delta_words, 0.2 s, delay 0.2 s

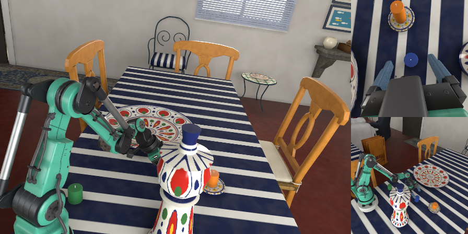R 43 509 681, 58 81 12, 20 0 -98, 76. Camera 598, 6 44 90, 99 -13 0

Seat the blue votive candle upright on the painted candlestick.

R left 11 down 4 near 4 tipnear 1 ccw 2 tipleft 1
